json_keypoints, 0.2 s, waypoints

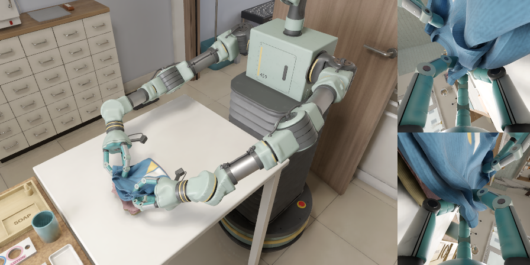R 770 -66 910, 42 80 -43, 54 15 83, 4, tips 0 -5 144, 16 7 147, -6 5 144. L 779 45 910, 52 -74 -42, -56 8 -83, 4, tips 0 5 144, 16 -5 146, -6 -5 144. Base. Camera 1021 590 1642, -51 -57 -65, -74 67 0
{"right": {"points": [718.7, -161.7, 961.6, 763.0, -67.6, 900.4, 776.0, -63.9, 920.3], "thumb": [0.0, -4.9, 144.5], "index": [16.1, 6.9, 146.9], "middle": [-6.0, 4.9, 144.1]}, "left": {"points": [716.8, 133.7, 961.3, 772.9, 45.9, 900.7, 786.0, 43.9, 920.2], "thumb": [0.0, 4.8, 143.9], "index": [16.1, -4.8, 146.3], "middle": [-5.8, -5.1, 143.8]}, "base": [0.0, 0.0, 0.000]}

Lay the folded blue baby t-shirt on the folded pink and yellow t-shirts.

{"right": {"points": [722.4, -161.7, 953.5, 769.1, -67.8, 894.3, 780.4, -65.3, 910.6], "thumb": [0.0, 2.4, 139.6], "index": [2.2, 1.3, 140.8], "middle": [2.2, -0.8, 138.6]}, "left": {"points": [719.3, 131.9, 953.7, 778.4, 45.1, 894.5, 790.1, 44.2, 911.2], "thumb": [0.0, -2.4, 139.6], "index": [1.5, -0.3, 139.6], "middle": [1.7, 1.1, 138.6]}}
